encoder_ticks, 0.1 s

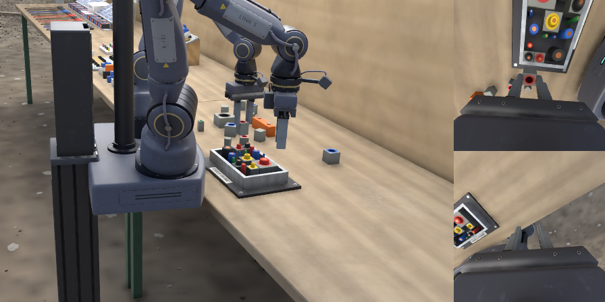R joints 17 -9 4 122 -21 63 13, 290 -322 1083, 0 0 -100, -30 -95 0, 33. L joints -11 22 4 124 -32 44 -38, 350 148 977, 0 1 -100, -98 -20 0, 28. Torso joints 575. Base. Camera -196 -1515 1534, 27 90 -35, 96 -27 5
2247,1945,2096,3439,1808,2770,2197,33,1918,2304,2094,3464,1685,2544,1615,28,575,0,0,2048

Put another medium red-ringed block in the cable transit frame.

2247,1946,2096,3439,1809,2770,2196,33,1868,2356,2111,3427,1686,2545,1668,18,575,0,0,2048
